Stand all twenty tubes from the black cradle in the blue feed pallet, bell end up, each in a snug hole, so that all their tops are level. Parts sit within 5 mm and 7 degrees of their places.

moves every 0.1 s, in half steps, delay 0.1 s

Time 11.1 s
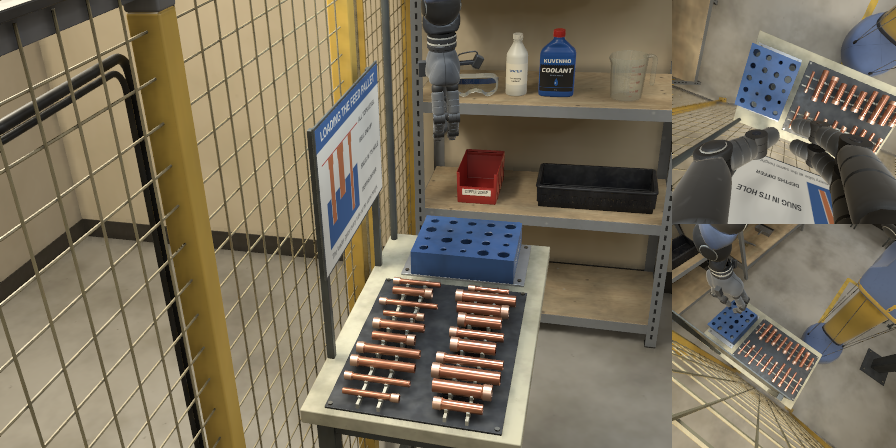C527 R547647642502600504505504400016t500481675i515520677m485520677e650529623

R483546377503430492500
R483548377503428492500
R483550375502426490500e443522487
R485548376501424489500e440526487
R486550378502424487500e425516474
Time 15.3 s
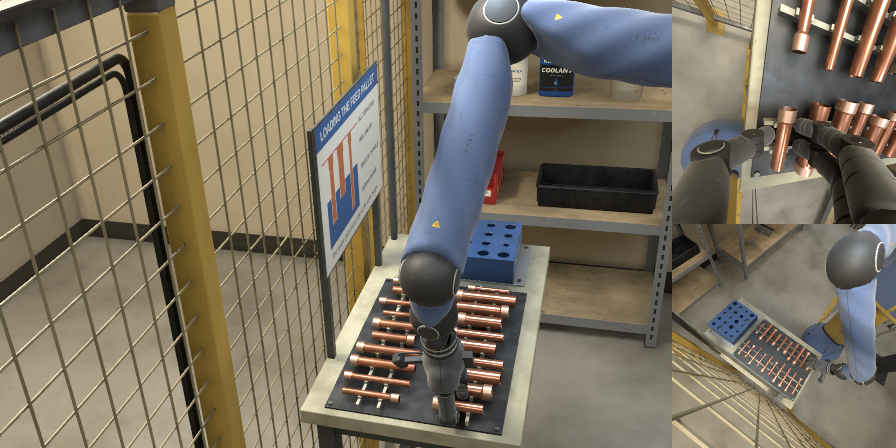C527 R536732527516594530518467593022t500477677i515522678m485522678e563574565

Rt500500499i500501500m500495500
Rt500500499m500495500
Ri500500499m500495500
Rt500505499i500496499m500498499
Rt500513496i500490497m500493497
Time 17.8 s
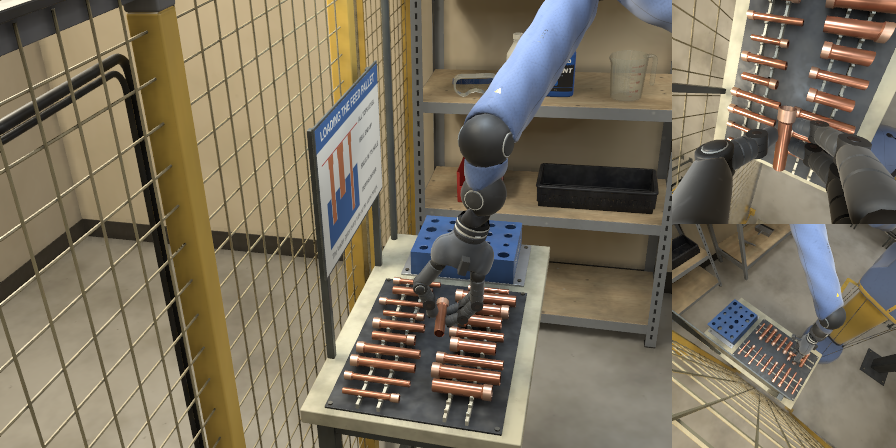C527 R535704561472596509594529484013t500482676i515518677m485516678e620564622

R506482563460570528500e644556569
R505484565456570526500e650562561
R505484565451570526500e648564550
R505486571444572524500e654566541
R506486575438574524500
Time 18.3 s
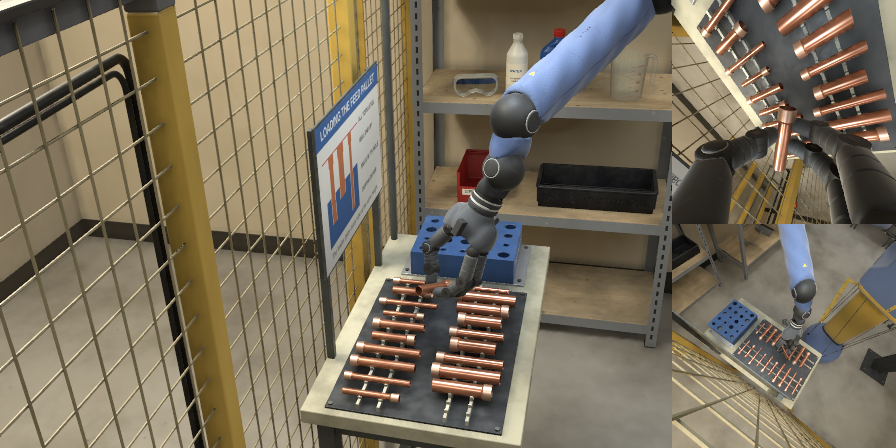C527 R536699579453588499553527420013t500482676i515518677m485516678e656576639

R506486581431576522500
R506486584421576520500e641568512
R504488588414576519500e626560502
R504490588410572517500e609560495
R504492591404568514500e595558492
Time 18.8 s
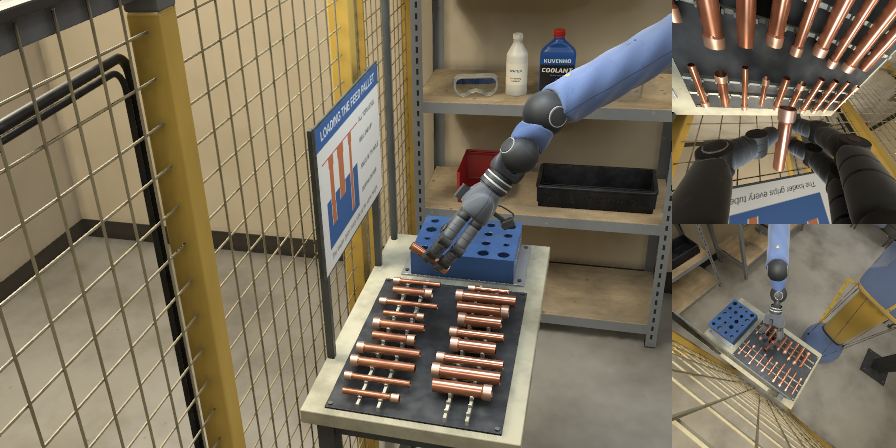C527 R537696601433573486486469406013t500482676i515518677m485516678e691592643

R506494589402562511500e573552491
R504494588399556508500e551550491
R502494585399548505500e533550492
R503498581402542502500e524550491
R503502578402536500500e512552492
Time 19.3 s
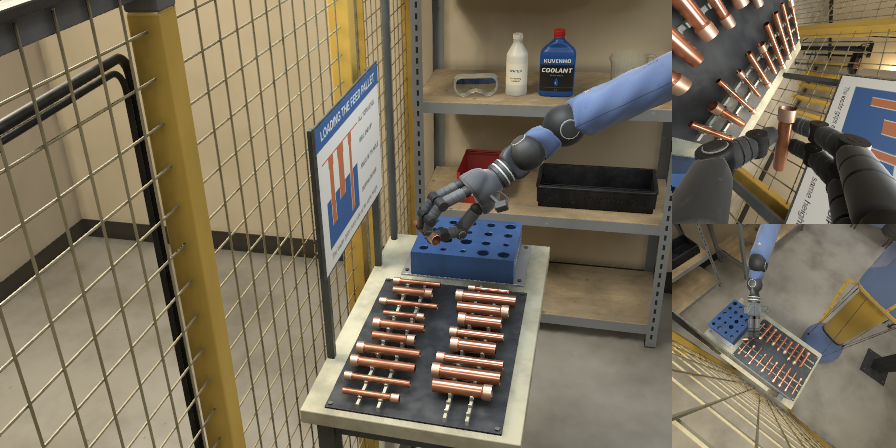C527 R537693625417549472454413483013t500482676i515518677m485516678e709605641

R504504572404530498500e499556493
R501506569408524497500
R501510569408520494500
R501514567408516494500
R500522559415510493500
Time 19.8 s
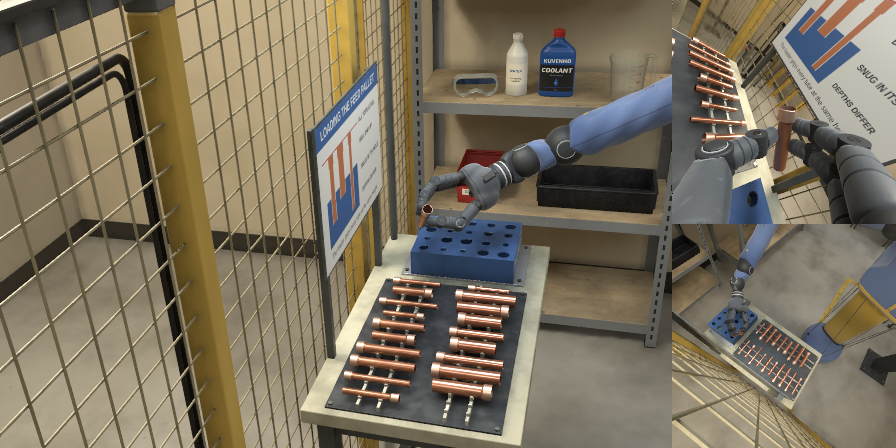C527 R538694646410524463456438565013t500482676i515518677m485516678e709618639

R500530551428506495500
R500536535448504496500
R499540520468502497500
R498534504484502501500e472544487
R499526496496502501500
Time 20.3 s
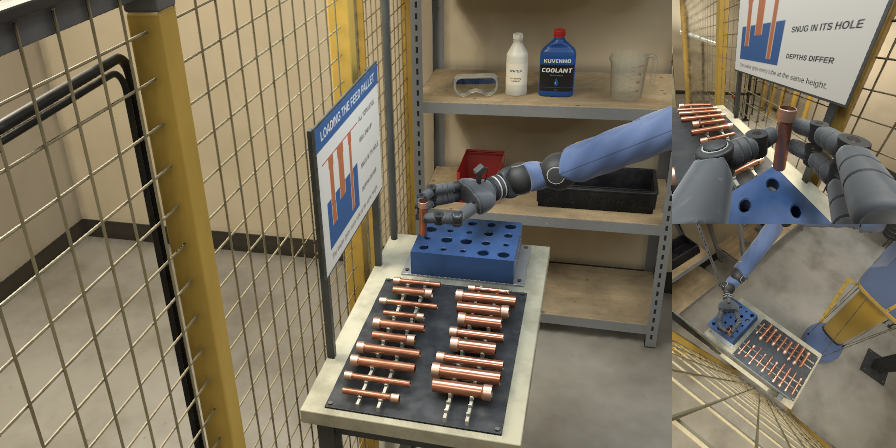C527 R539702659409508458458486590013t500482676i515518677m485516678e702637635

R499512496t500519492i500484494m500483493
hold
hold
hold
hold
hold
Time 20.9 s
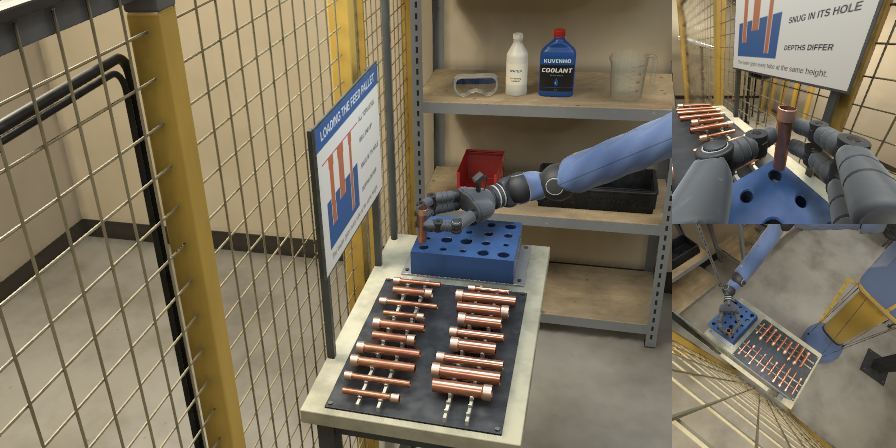C527 R538706659409506459459488590013t500482676i515518677m485515678e700639635

R500494494
hold
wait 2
R501500499496500498500
R501504499493500495500
R501510499494500497500
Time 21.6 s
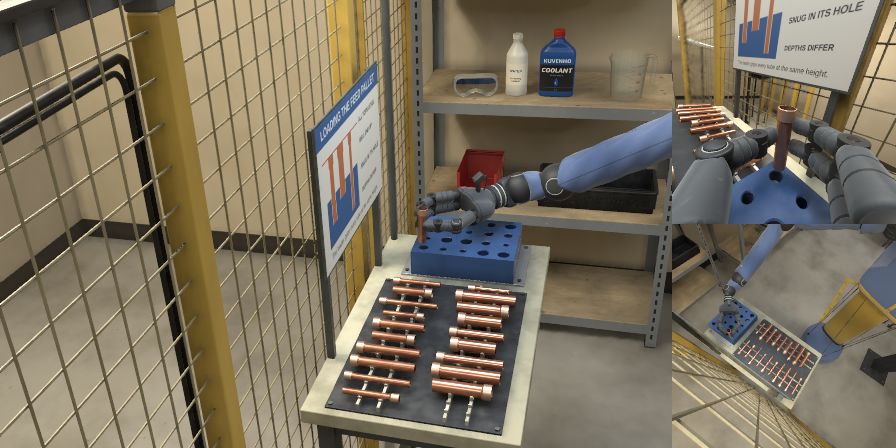C527 R538706659409506459458489590013t500482676i515518677m485515678e700639634

R501512499496500498500
R502514496e489528491
R500510497e493526490
R501512499
R501514499
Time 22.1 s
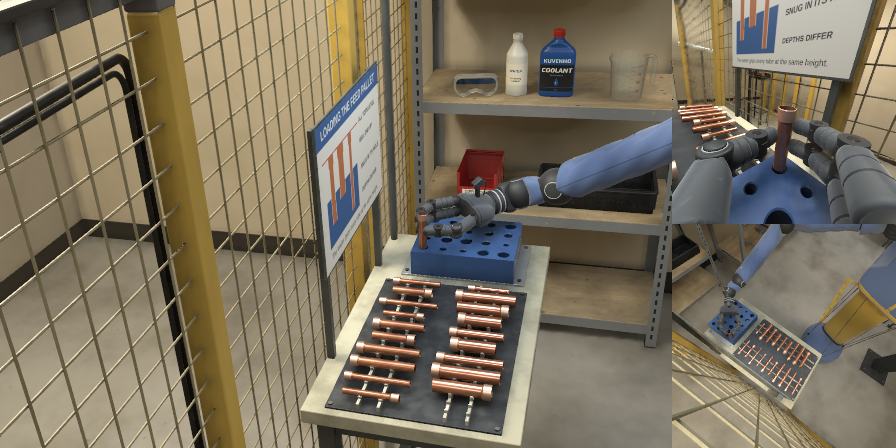C527 R538711659409506458458493591013t500482676i515518677m485515678e700643633

R500514497
R499512496
R499508496
R502506496
hold
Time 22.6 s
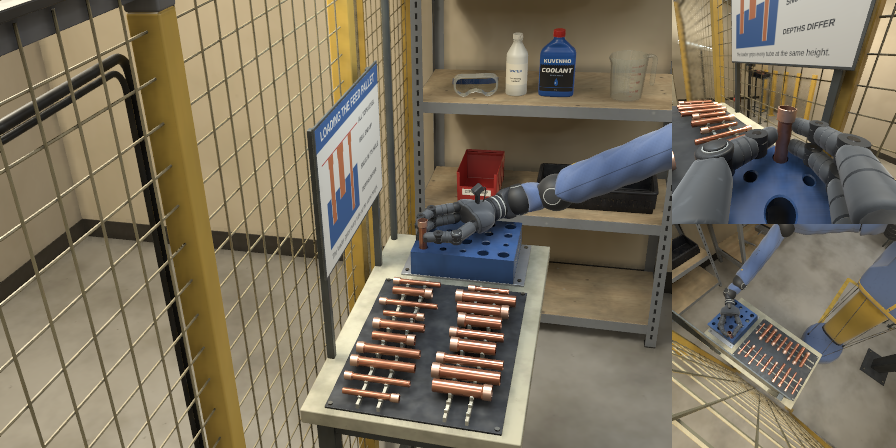C527 R538715659409506459458493591013t500481676i515518677m485515678e698646632

hold
hold
Rt500510497i500492498m500491497
Rt500499500i500499500m500499500
Rt500499500i500501500m500501500
Rt500498500i500503500m500503500
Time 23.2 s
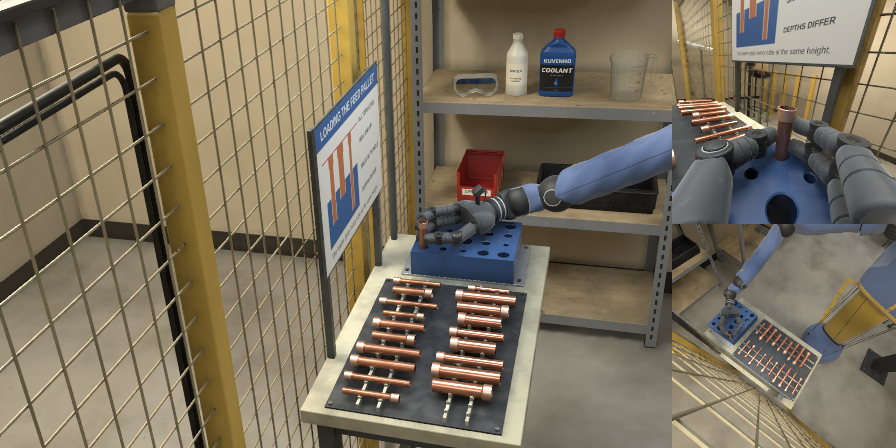C527 R539715659409506459458493591014t500481677i515519678m485516678e698646632

Rt500497499i500504499m500504499
Rm500503500
Ri500502500m500504500
R500496497t500499500
R506496500t500499501
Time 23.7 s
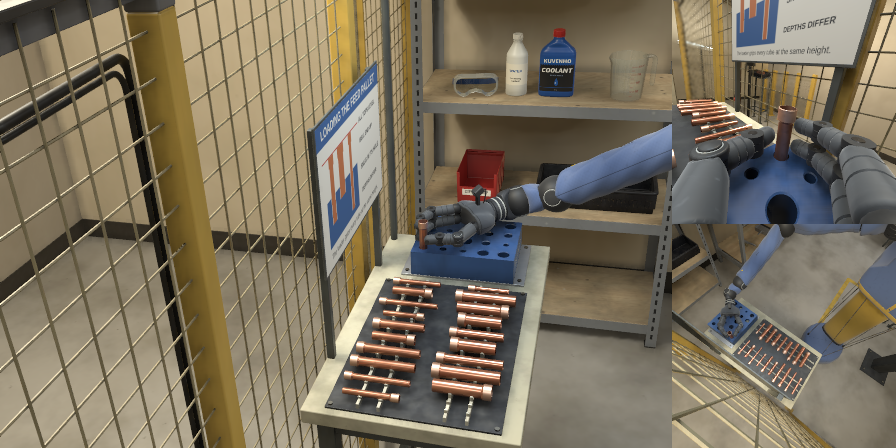C527 R538715659409506459458493591022t500477676i515522677m485520678e698646632

R514494503m500502500
R524490508
R528486510
R534480510503500500500
R536476507510500502500
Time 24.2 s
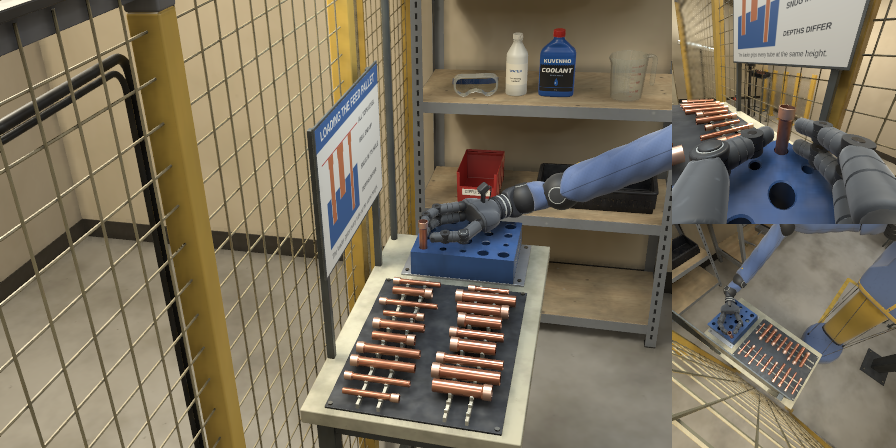C527 R543714661409506459458493591025t500476677i515523678m485523678e701645632

R541472498525498504500
R543470485548496508500
R536468468567492512500
R525470453582488512500
R514474444589486511500e526418517
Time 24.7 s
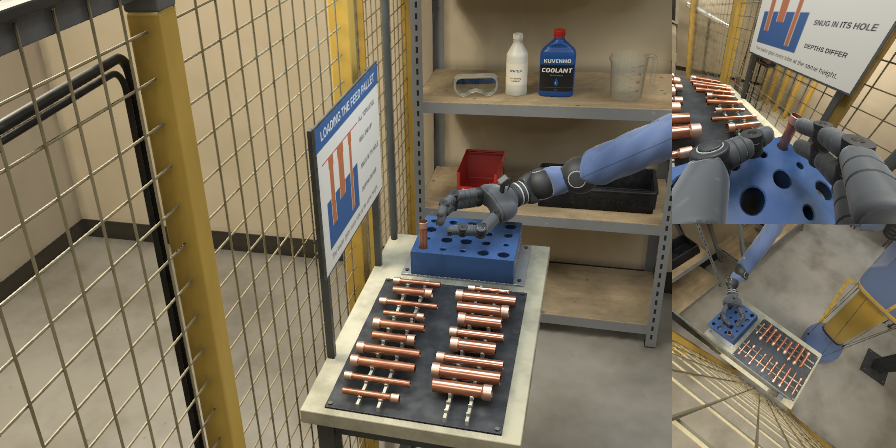C527 R553708659409514460458462583025t500476677i515523678m485523678e713632635

R503480441589482509500
R493482439589478509500
R488482436590472507500
R482484433592468506500
R476484430593464504500e480456510
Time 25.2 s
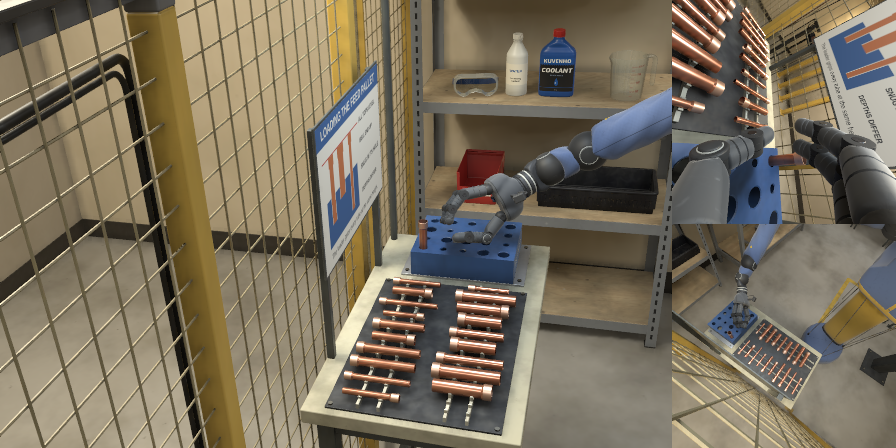C527 R553704644413536466456413521025t500476677i515523678m485523678e719614638

R472488428593458504500
R467486425593452502500
R464490419596446499500
R459488416596440499500e424460515
R455492414595434495500
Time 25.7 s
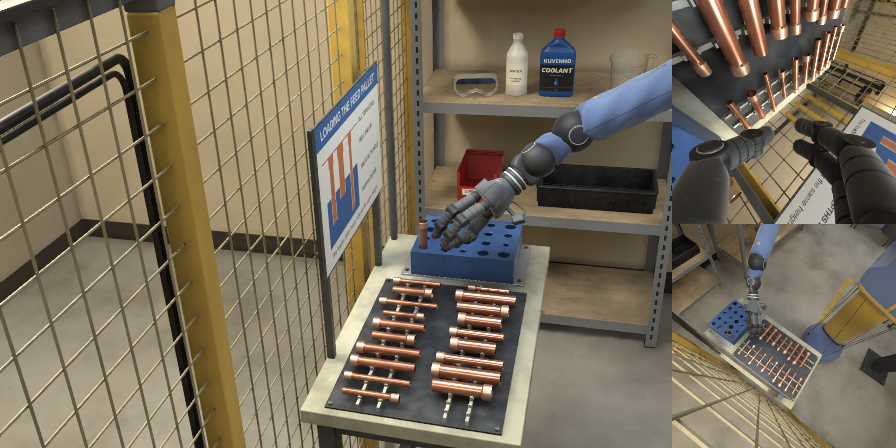C527 R545703625422558475471432433025t500476677i515523678m485523678e711604641

R450492416592430492500
R450494416588426490500e376452507
R450494416583422487500e357442500
R446496414579418485500e353466493
R445498412575416481500
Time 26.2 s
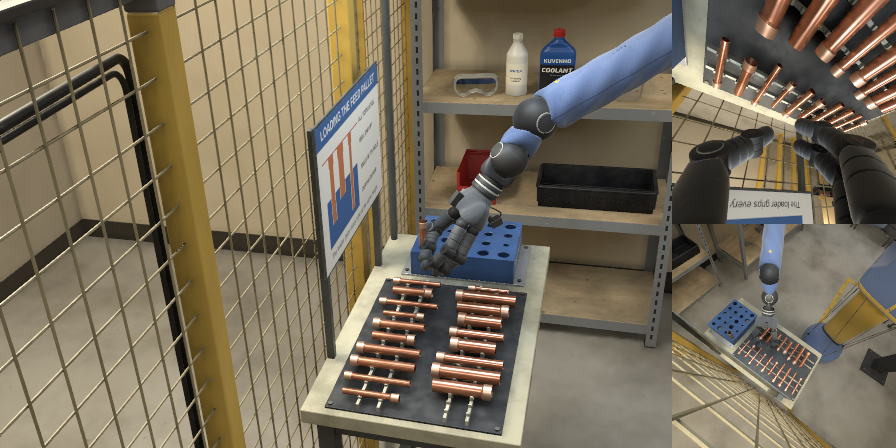C527 R533702604439578486529506404025t500476677i515523678m485523678e682591643

R449502417568418479500
R447496421559418479500
R448502423552420477500e383586469
R448502425548420475500e387606465
R450510427549414471500
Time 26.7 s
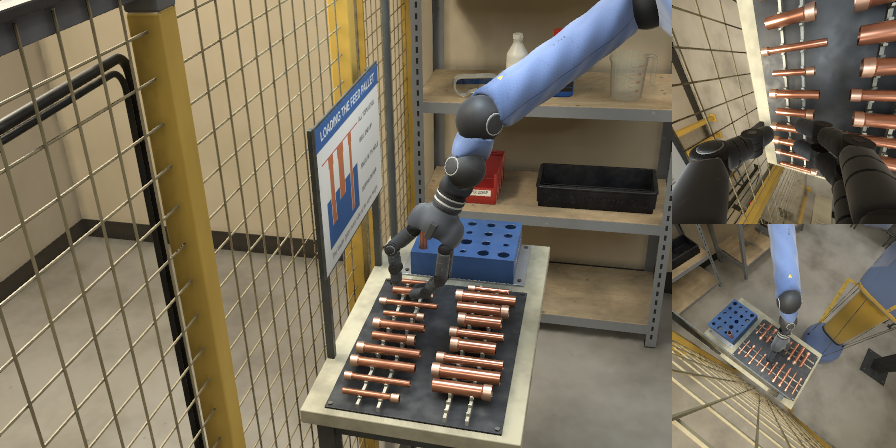C527 R520703584458591498584538462025t500476677i515523678m485523678e645585636

R443504425542416472500
R447504429537422472500
R451510431531424469500
R451510434528424469500
R452514438524424467500e375468398
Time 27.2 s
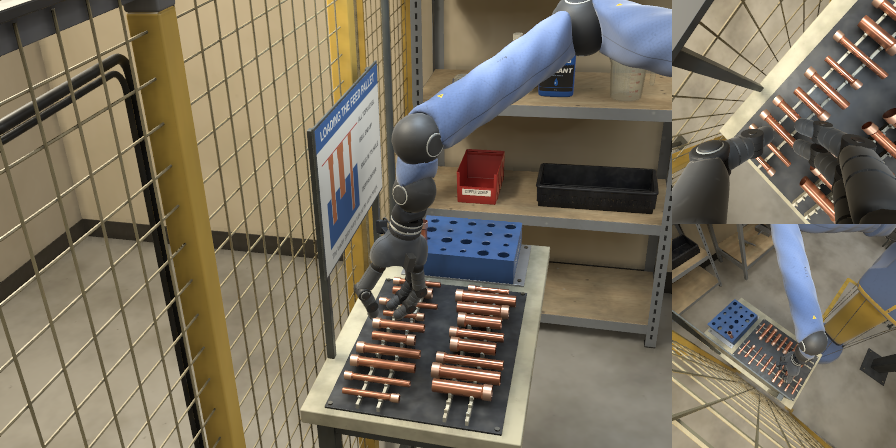C527 R507706567479597509589515544025t500476677i515523678m485523678e608587618

R450516442520424466500
R449520444517426465500
R457530450513434469500e398480379
R462530461508444473500e413476384
R473530479507460480500e442502418
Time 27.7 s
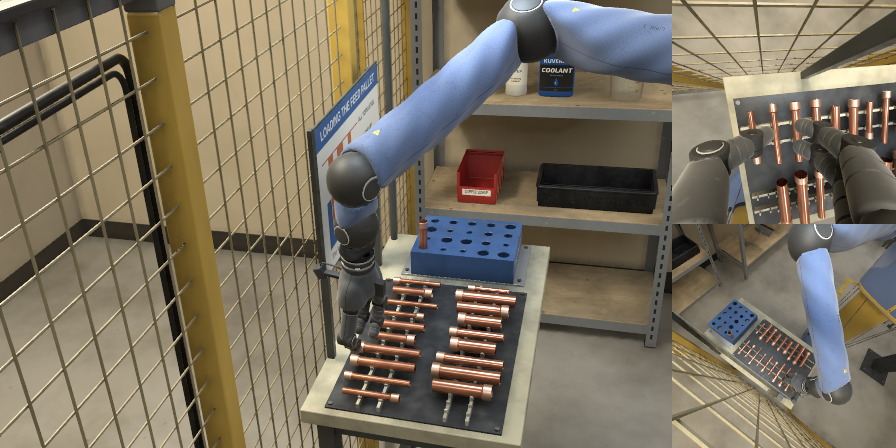C527 R495713553500598518540483590025t500476677i515523678m485523678e577580589

R486536491503478489500e467530455
R496536501502490496500e484532479
R501532504e492528491
R501516501e496518496
R503504497
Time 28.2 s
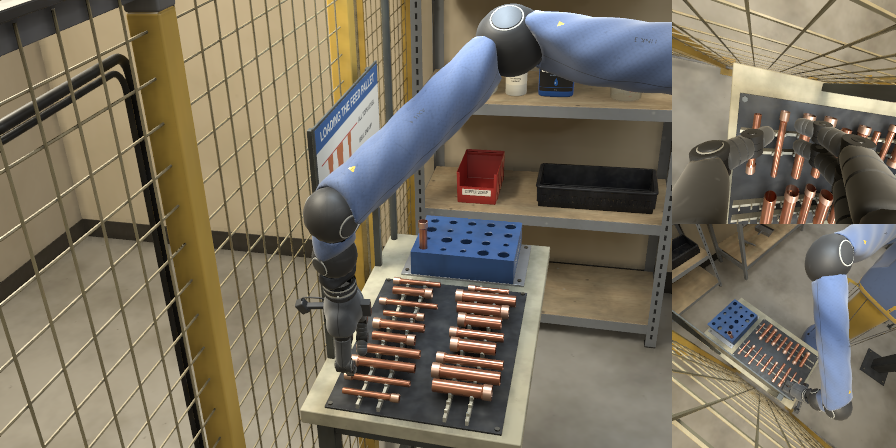C527 R491722551506597522519478596025t500476677i515523678m485523678e569583577

hold
hold
R500498497
hold
hold
R501500499
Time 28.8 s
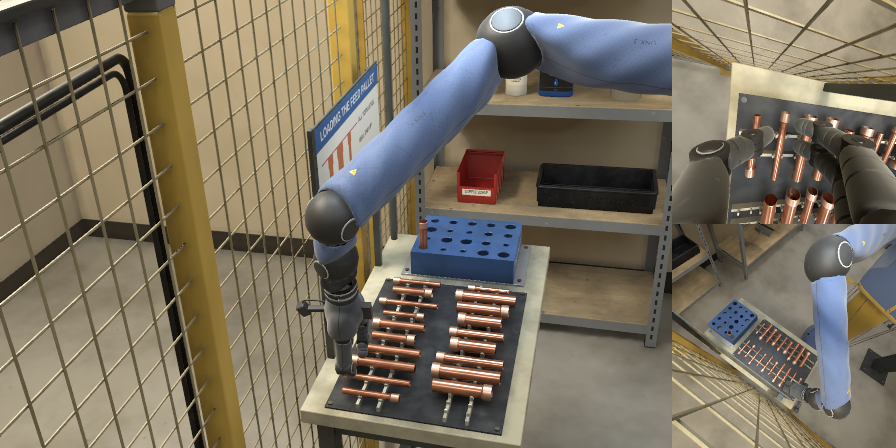C527 R491723551505597522519478596025t500476677i515523678m485523678e569583577

hold
hold
hold
Rt500504500m500493500
hold
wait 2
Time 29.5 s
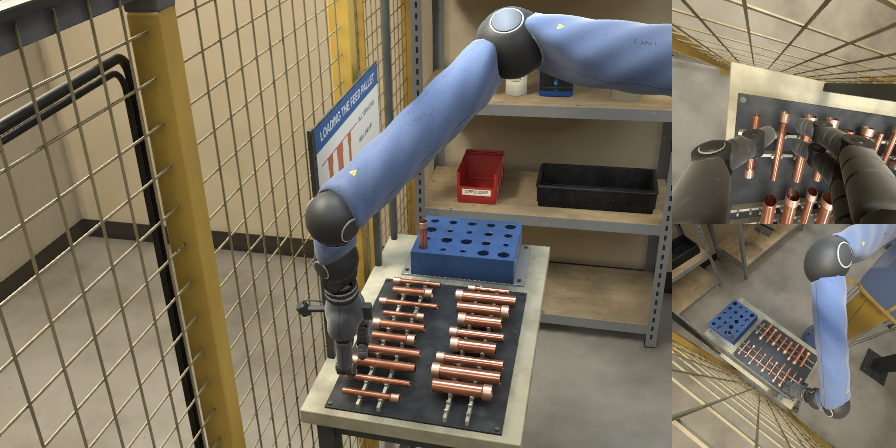C527 R492723551505597522519478596020t500478677i515523678m485519678e569583577

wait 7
R502496496
hold
hold
hold
R501508501
R503520503500502500500
R504528504
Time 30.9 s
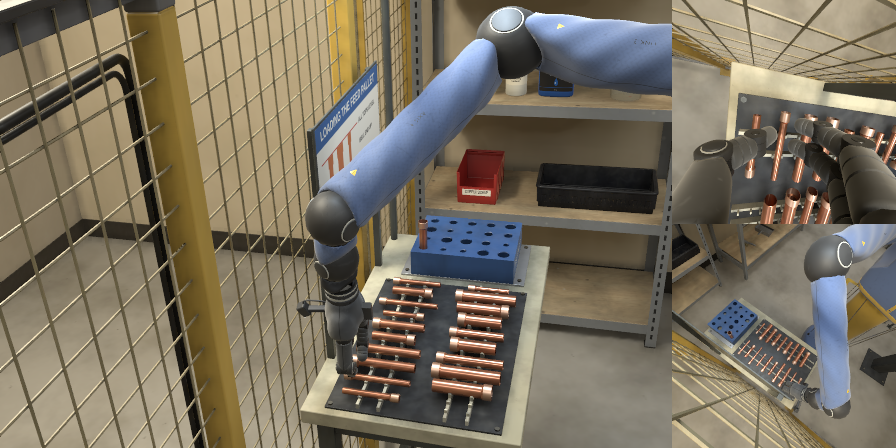C527 R492724551505597522519478596018t500480677i515523678m485517678e569584577

R501526504
R501524504
R503522503
R503516500
R501510501
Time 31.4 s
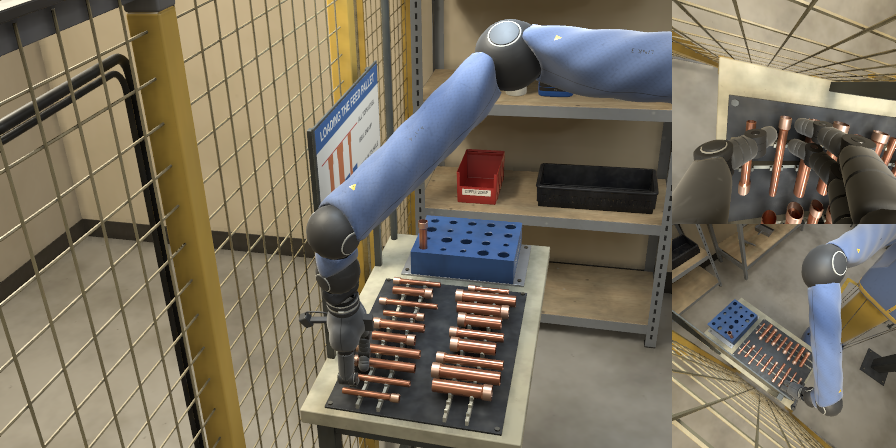C527 R492731553506597521520478595018t500480677i515523678m485517678e568589577

hold
hold
hold
Rt500501500
Rt500505500i500496500m500496500
hold
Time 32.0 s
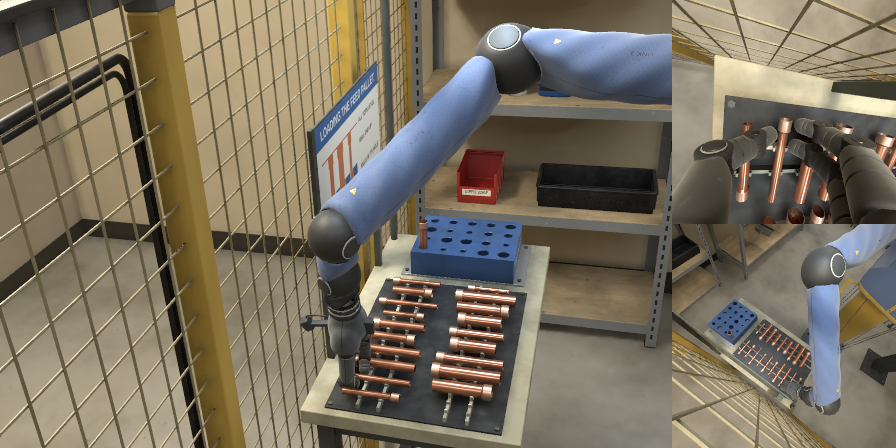C527 R492733553506598521520478595018t500480677i515523678m485517678e569590577

Rt500505500i500496500m500495500
R502498496t500501500i500496500m500500501
Rt500505498i500497499m500497499
Rt500511495i500493497m500491496
Rt500518491i500488495m500486493
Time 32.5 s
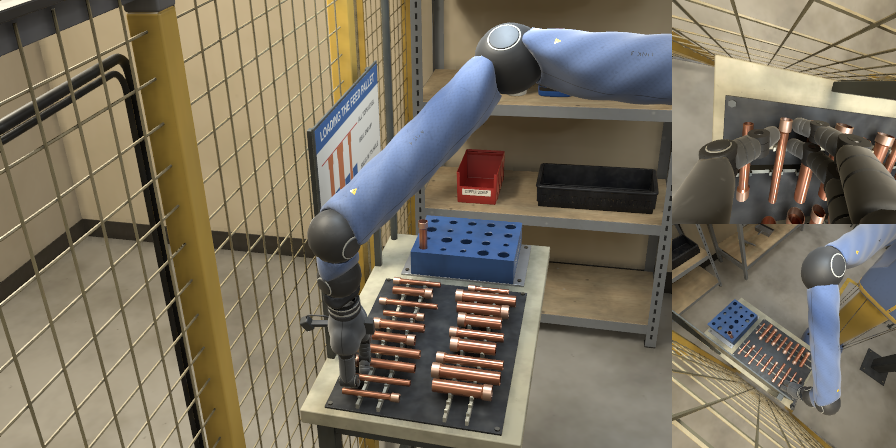C527 R492733553506598522520478595011t500484677i515519678m485514679e568590577

Ri500488495m500486493
R500490497i500487496m500486494
R500478497t500516493
R501462499
R501450499
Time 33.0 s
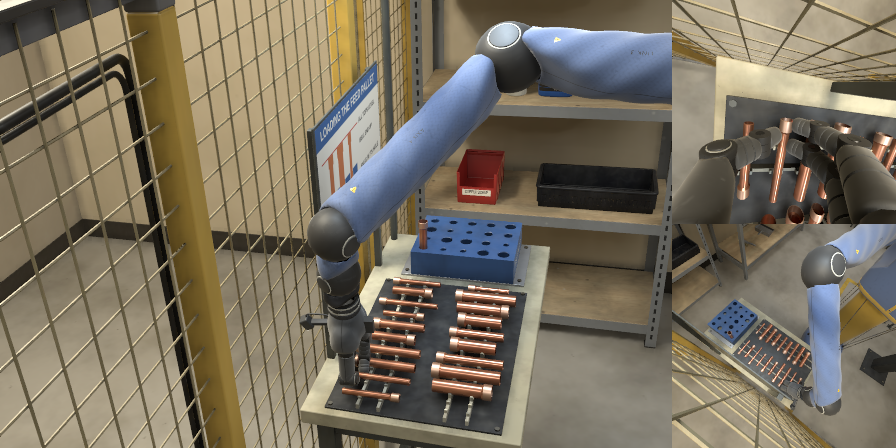C527 R492731553505597522520478595008t500486676i515518678m485513678e569589577

R507446502500508506500
R517446506498520513500
R529450517493536522500
R537450529490552531500
R541452539487562536500e591482603
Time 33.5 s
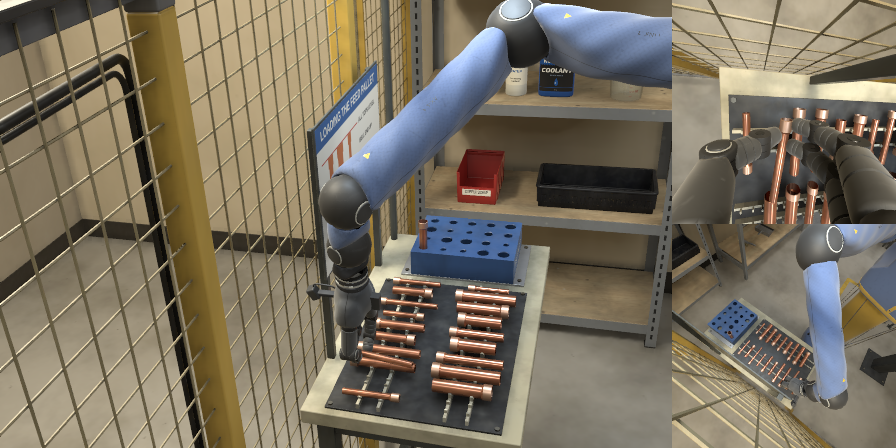C527 R495719555499598520535482592008t500486676i515518678m485513678e577581588

R541458542483568537500e601488602
R539462543480572537500e613506603
R539464546473574536500e624522604
R537466550469574534500
R537468556466576534500
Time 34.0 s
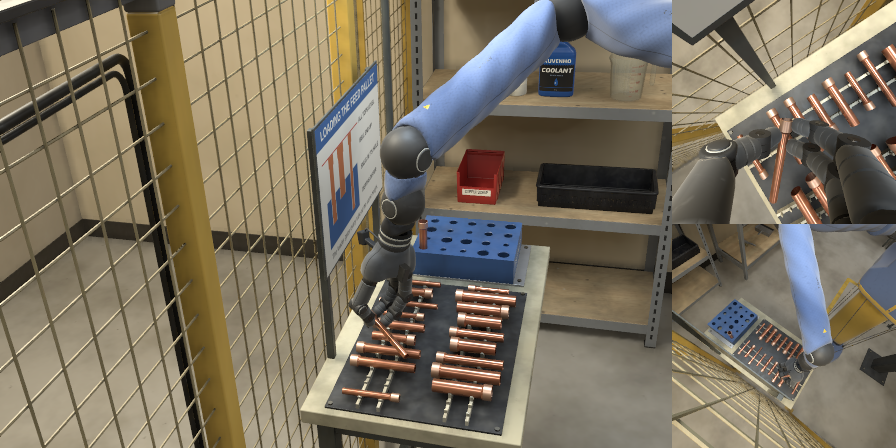C527 R505708567476596511584515553008t500486676i515518678m485513678e604579615

R536472557462578532500
R534472558457576531500
R535472560452578530500e650556564
R535474563446578530500e655552554
R535472568439580528500
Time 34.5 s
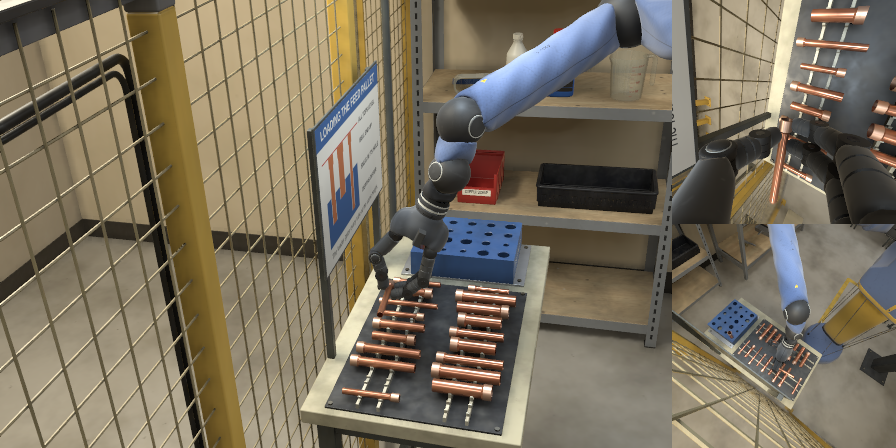C527 R513700583454589503586545476008t500486676i515518678m485513678e641590635

R536474573432580526500
R536476575427578526500
R536478575422576525500e647556510
R533478575418572523500e634546502
R530478575414570521500e621540496
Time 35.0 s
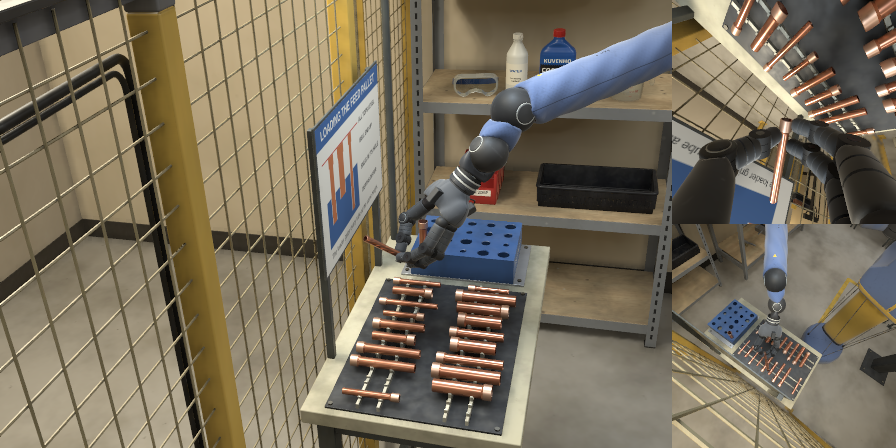C527 R522693602434574493531519407008t500486676i515518678m485513678e680604643

R529480576410566517500e607534492
R529482576406560515500e593532489
R529484576404554514500e580532487
R529484576403550512500e569532486
R526486576400546509500e553530487
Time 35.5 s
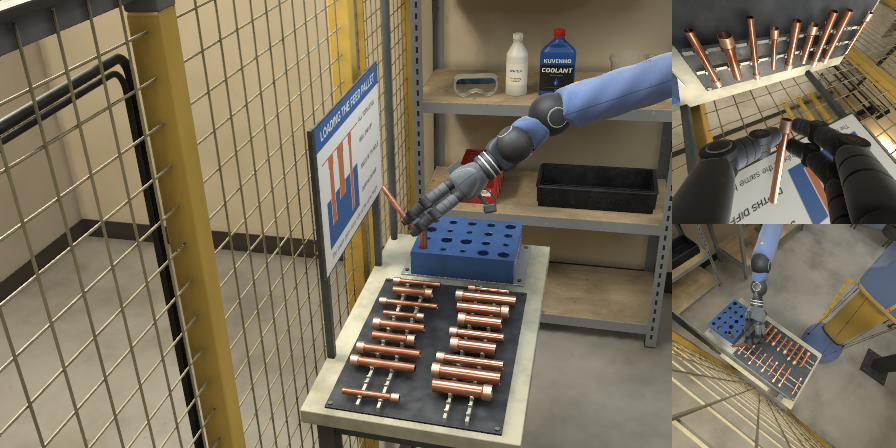C527 R530688623418554483478442421008t500486676i515518678m485513678e706612641

R523488576399542508500
R521490573399536505500t500515494i500487495m500485494
R521492570401530504500
R519494569402526502500
R520496566404520501500e502542490
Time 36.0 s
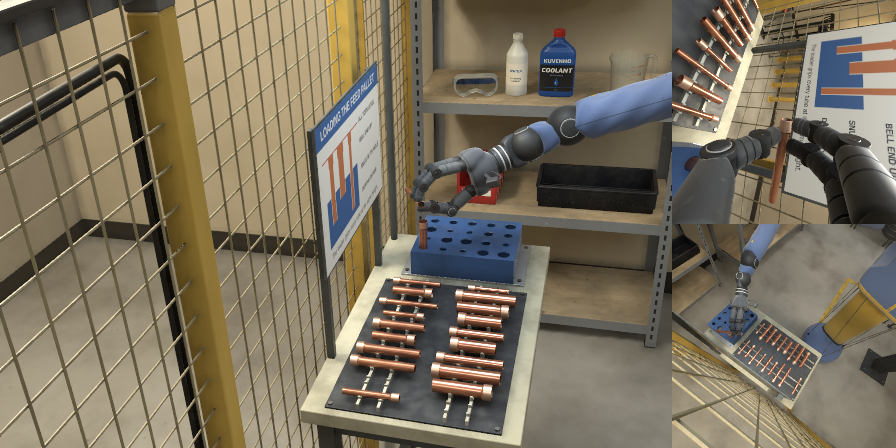C527 R536684644408532476466406508008t500485676i515518678m485513678e717619638

R518500565405516500500e492546491
R517504566401512498500
R515510564402510497500
R513516556412506496500
R511522544427502497500
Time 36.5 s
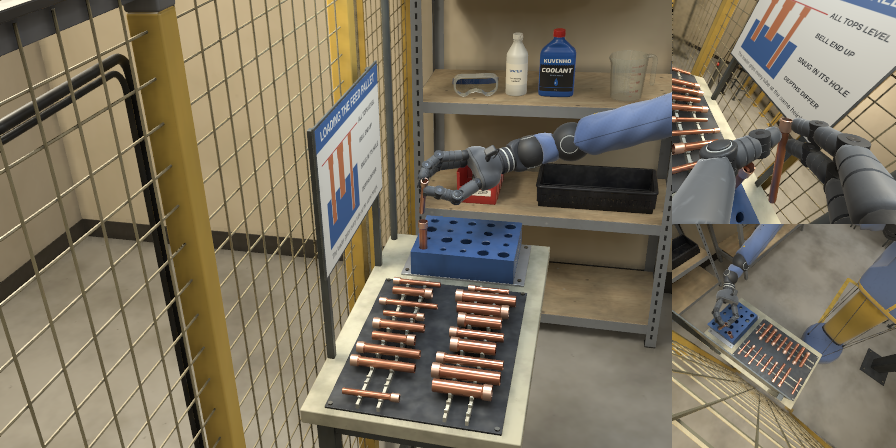C527 R541684662405510470469450581008t500485676i515518678m485513678e716632635

R506530527448500499500
R504536513467500500500
R501532504
R499524499
R499510496
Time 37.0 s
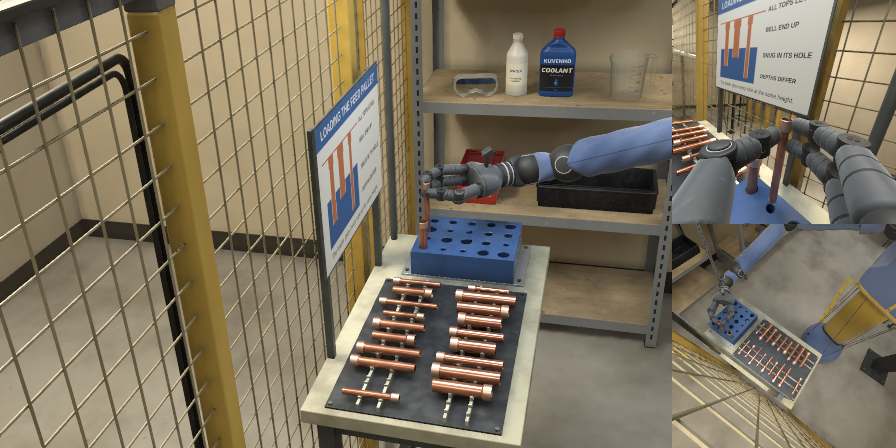C527 R543692670405499468469489594008t500485676i515518678m485513678e711645631

hold
hold
hold
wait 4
R502500496499500501500
R503506497498500504500
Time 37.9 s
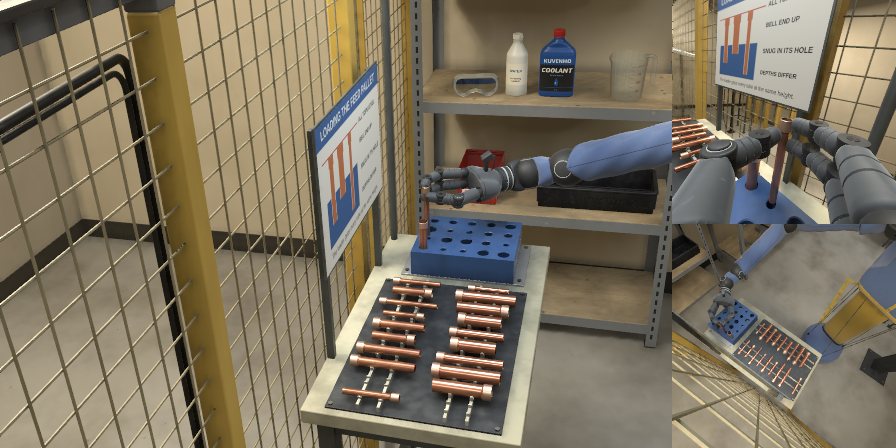C527 R542694670405499469469489594008t500485676i515518678m485513678e711646631

R503510497498500504500
R500510497
R500506497e487506498
R502502496
hold
